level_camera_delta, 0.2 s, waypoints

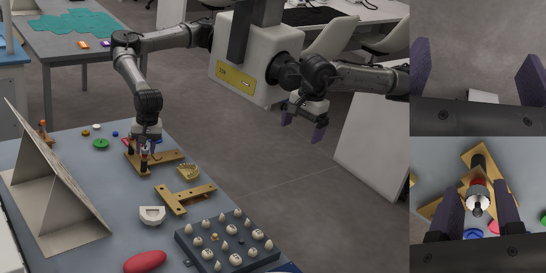R -89 840 1266, 1 100 0, -99 1 -16, 33. L 345 602 1082, 0 100 0, -68 0 74, 94. Base. Camera 948, 7 52 85, 99 -13 0

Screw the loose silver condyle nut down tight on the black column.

R500500500500501501468 L500500500 B500500500
